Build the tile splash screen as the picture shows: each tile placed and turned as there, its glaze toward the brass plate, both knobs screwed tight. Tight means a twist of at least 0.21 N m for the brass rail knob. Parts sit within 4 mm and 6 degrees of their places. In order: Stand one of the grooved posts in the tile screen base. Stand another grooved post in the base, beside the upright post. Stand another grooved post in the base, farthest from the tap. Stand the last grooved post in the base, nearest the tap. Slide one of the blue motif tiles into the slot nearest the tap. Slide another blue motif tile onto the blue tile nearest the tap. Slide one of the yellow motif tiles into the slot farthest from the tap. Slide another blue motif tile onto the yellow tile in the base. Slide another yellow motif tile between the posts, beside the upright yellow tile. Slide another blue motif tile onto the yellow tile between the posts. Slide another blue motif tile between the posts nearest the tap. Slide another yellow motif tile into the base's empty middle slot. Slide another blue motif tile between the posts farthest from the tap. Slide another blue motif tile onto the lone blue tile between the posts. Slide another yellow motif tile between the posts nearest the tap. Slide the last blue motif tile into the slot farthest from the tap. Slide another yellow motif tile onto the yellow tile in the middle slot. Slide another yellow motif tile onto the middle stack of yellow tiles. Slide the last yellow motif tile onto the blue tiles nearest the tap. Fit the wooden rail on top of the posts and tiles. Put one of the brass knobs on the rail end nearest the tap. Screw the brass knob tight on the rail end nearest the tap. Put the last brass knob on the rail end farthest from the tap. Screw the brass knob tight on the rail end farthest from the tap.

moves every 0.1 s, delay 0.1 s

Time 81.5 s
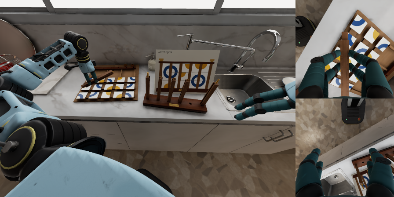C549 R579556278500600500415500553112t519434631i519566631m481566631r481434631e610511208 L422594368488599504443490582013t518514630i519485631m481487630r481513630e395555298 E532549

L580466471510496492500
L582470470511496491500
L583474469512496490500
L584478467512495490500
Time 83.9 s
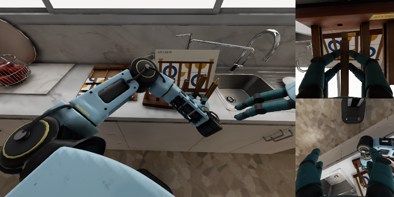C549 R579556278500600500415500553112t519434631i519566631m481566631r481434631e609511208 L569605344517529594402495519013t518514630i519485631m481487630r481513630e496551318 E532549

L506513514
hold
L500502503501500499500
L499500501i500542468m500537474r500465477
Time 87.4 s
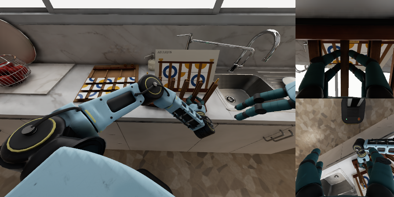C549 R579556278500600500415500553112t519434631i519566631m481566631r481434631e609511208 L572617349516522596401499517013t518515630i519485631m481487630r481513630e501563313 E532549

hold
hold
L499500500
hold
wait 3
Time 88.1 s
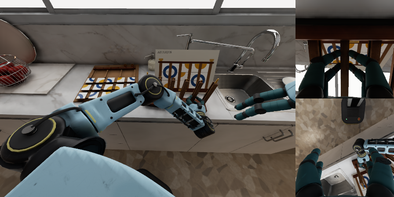C549 R579556278500600500415500553112t519434631i519566631m481566631r481434631e609511209 L572617349516522596401499516013t518515630i519485631m481487630r481513630e501563313 E532549

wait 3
Lt500478489i500536475m500531481r500471483
Lt500491497i500516493m500513495r500488495
Lt500501500i500499500m500499500r500501500
Lt500503500i500497500m500497500r500503500
Lt500504500i500495500m500496500r500504500
Lt500508500i500492500m500491500r500508500
Lm500490500r500509501
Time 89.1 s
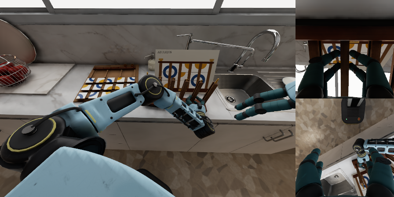C549 R579556278500600500415500553112t519434631i519566631m481566631r481434631e609511208 L572617349516523596401499517021t518519631i519481631m481483631r481517630e501563313 E532549

Lt500504500i500496500m500493500r500506501
L498498499m500497500r500502501
L497497494
L496496487
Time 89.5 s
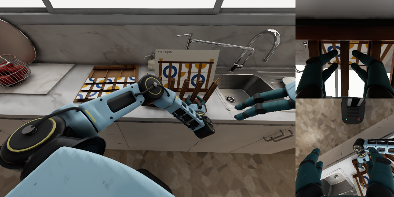C549 R579556278500600500415500553112t519434631i519566631m481566631r481434631e609511208 L572617349516522596401499517032t518524631i519476631m481475631r481524631e501563313 E532549

L495494479
L494492474
L495492478
hold
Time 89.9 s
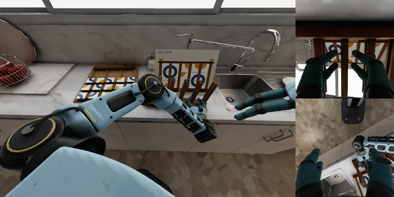C549 R579556278500600500415500553112t519434631i519566631m481566631r481434631e609511208 L571616343516523596401499517032t518524631i519476631m481475631r481524631e501562313 E532549

hold
hold
hold
hold
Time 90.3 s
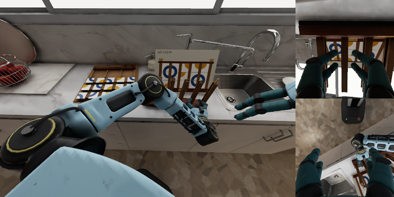C549 R579556278500600500415500553112t519434631i519566631m481566631r481434631e609511208 L570615341516523596401499517032t518524631i519476631m481475631r481524631e502561313 E532549

L487499497496498498500t500511500i500489500m500489500r500511500
L474499495490495495500t500517500i500483500m500483500r500518500
L457498491483492492500
L445497488477489489500e459490532
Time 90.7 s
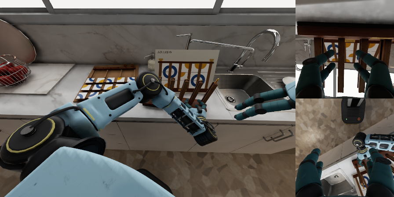C549 R579556278500600500415500553112t519434631i519566631m481566631r481434631e609511208 L568615340515526595401501515048t518533631i519468632m481468631r481531632e500561314 E532549

L432497486472486487500e445492536
L422497486468482486500e432495536
L414497490465479485500e416498534
L411497495464477484500e404498527
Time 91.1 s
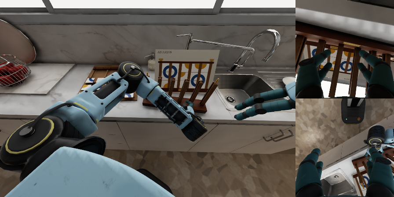C549 R579556278500600500415500553112t519434631i519566631m481566631r481434631e609511208 L545615335507554584402518497065t518541631i519459631m481459631r481541631e484558325 E532549

L409498502465476484500
L409498507466475484500
L409499513468474485500
L409498517469474485500
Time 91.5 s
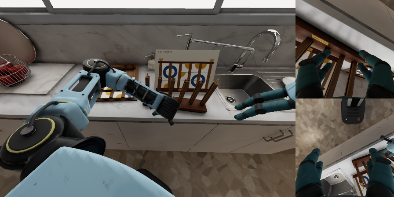C549 R579556278500600500415500553112t519434631i519566631m481566631r481434631e609511208 L518615335501581558411527464066t518541631i519459631m481459631r481541631e452558332 E532549

L410499521471474485500
L410498525473474484500
L412498528476474484500
L412497530478475483500
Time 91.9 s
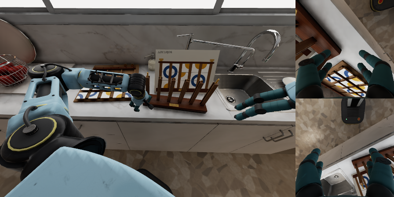C549 R579556278500600500415500553112t519434631i519566631m481566631r481434631e610511208 L490616342503595530429523433066t518541631i519459631m481459631r481541631e416556321 E532549

L414496532480476483500
L414496533481476483500e461493446
L415495534483477482500e472497455
L414495534485478481500e481500466
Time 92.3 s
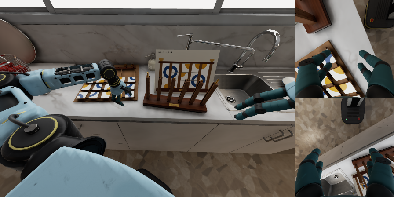C549 R579556278500600500415500553112t519434631i519566631m481566631r481434631e610511209 L463615352516598510454516413066t518541631i519459631m481459631r481541631e396552301 E532549

L415494534487479480500e488501476
L415495533488479480500e494501487
L417495530490481480500e500502497
L421495527492482480500e504504506
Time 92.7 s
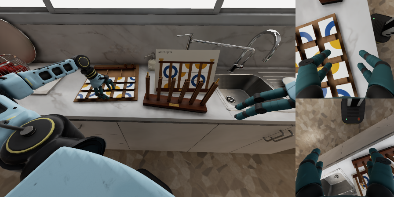C549 R579556278500600500415500553112t519434631i519566631m481566631r481434631e610511209 L437613363537593500478509403066t518541631i519459631m481459631r481541631e392552291 E532549

L430498521494484482500
L441501516495486483500
L455506510495489486500
L469509506495492489500
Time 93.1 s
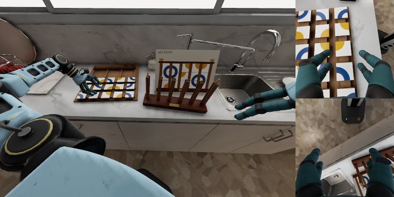C549 R579556278500600500415500553112t519434631i519566631m481566631r481434631e610511208 L417613370553585501495504400066t518541631i519459631m481459631r481541631e393553293 E532549

L483508502497495494500
hold
hold
hold
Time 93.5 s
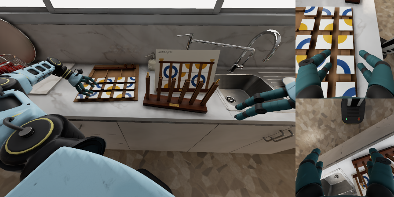C549 R579556278500600500415500553112t519434631i519566631m481566631r481434631e610511208 L409615371562579502502500400066t518541631i519459631m481459631r481541631e395554298 E532549

hold
L501499499500500500500
hold
hold
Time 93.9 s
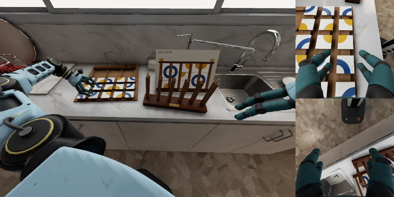C549 R579556278500600500415500553112t519434631i519566631m481566631r481434631e610511208 L409615372561579502503500400066t518541631i519459631m481459631r481541631e395554298 E532549

L502507498
L504514497
L504522497
L503525498500499500500
